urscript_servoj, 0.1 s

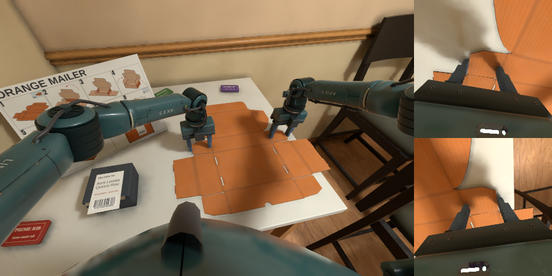R joints 85 38 -115 55 -73 65 8, 574 -346 17, 0 5 -100, 9 -99 -5, 62. L joints 77 -1 -99 51 -93 72 -121, 544 -24 16, 0 -6 -100, 11 -99 6, 62. Torso joints 400. Base. Head -6 47. Camera 110 -8 527, 68 -7 -73, -10 -100 0
servoj([1.4917, 0.6695, -2.0076, 0.9635, -1.2746, 1.1269, 0.1372]) # right
rq_move(110) # right
servoj([1.3482, -0.0091, -1.7310, 0.8858, -1.6162, 1.2619, -2.1146]) # left
rq_move(112) # left
set_torso([0.400])
set_base([0.000, 0.000, 0.0000])
set_head([-0.0979, 0.8211])

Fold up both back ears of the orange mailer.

servoj([1.5672, 0.7852, -2.0290, 1.1926, -1.3149, 1.1265, 0.2418]) # right
rq_move(115) # right
servoj([1.3880, 0.0506, -1.7309, 1.0931, -1.6274, 1.2713, -1.9720]) # left
rq_move(117) # left
set_base([0.000, 0.000, -0.0003])
set_head([-0.0957, 0.8202])
